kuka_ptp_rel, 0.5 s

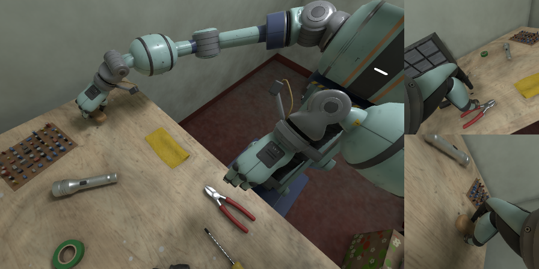R joints 57 51 -40 51 49 -51 -21, 681 -620 32, 5 -41 -91, 99 11 0, 18, tips 15 23 124, 16 69 125, 6 43 71, -10 40 63. L joints 97 9 -87 94 60 -81 90, 563 -107 188, 0 -18 -98, -100 1 0, 18, tips 15 -24 124, 15 -70 125, 6 -44 74, -10 -40 66. Torso joints 410. Camera 761 -71 583, -45 -33 -83, -69 71 9

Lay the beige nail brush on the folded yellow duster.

R: PTP_REL {A1 2.51, A2 1.01, A3 0.46, A4 1.84, A5 -0.01, A6 -3.87, A7 -0.15}
R: GRIP(3.1)
R: SET_thumb({thumb_x -0.7, thumb_y 1.7, thumb_z -1.0})
R: SET_index({index_x -0.2, index_y -0.9, index_z -0.3})
R: SET_middle({middle_x 0.1, middle_y 0.3, middle_z -4.8})
R: SET_ring({ring_x 0.0, ring_y 1.3, ring_z -4.6})
L: PTP_REL {A1 -0.01, A2 -0.06, A3 -0.01, A4 -0.12, A5 0.01, A6 0.03, A7 -0.05}
L: GRIP(17.8)
